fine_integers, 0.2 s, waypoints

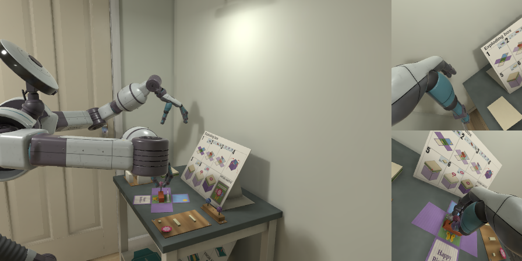R 659 1 871, 6 -9 -99, 97 -23 8, 13, tips 21 42 153, 34 77 155, 9 73 153. L 834 370 1098, 0 0 -100, -100 0 0, 119, tips 22 14 152, 30 -130 154, 6 -130 154. Base. Camera 351 -1244 1400, 35 91 -21, 93 -36 2
65877,132,87087,23802,18813,-103,1286,2119,4158,15307,3378,7688,15466,900,7281,15344,83386,37032,109816,-22210,22192,-46,11900,2155,1358,15193,2991,-12962,15359,581,-13015,15447,0,0,0

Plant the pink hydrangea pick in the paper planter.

65982,57,86772,23806,18827,-118,0,2215,4773,15175,3304,7253,15338,892,7190,15345,83396,37028,109809,-22210,22193,-44,11900,2156,1355,15194,2991,-12962,15359,581,-13015,15447,1,3,-2
